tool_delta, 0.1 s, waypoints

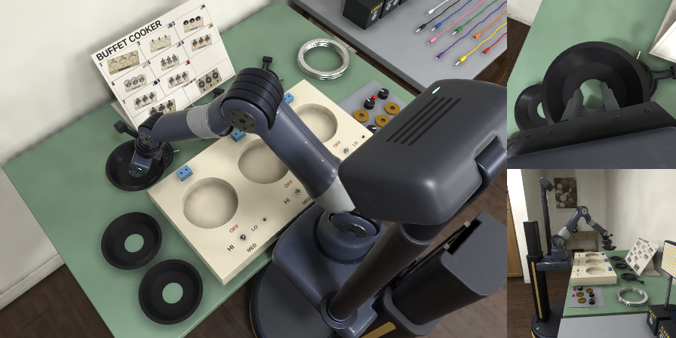R -337 996 581, -45 89 6, 15 0 99, 35. Base. Camera 1118, 0 87 50, 100 0 0

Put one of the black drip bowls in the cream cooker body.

R457517478500499499502 B500500500
